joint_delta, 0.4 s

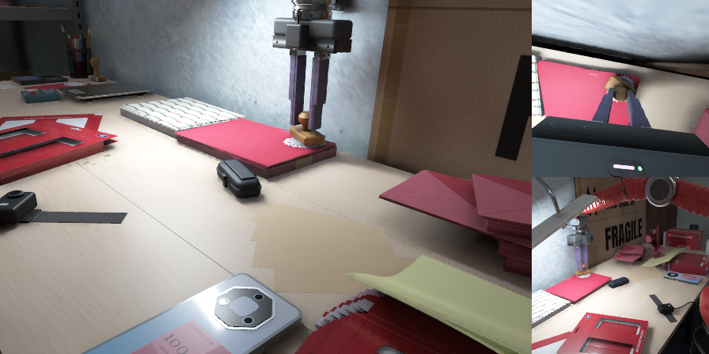R joints -47 67 40 0 73 0, 549 570 63, 0 -1 -100, 73 -68 0, 30. Camera 500 -139 239, -2 93 -38, 100 3 3

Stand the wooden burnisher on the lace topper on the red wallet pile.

R499490523500487501470
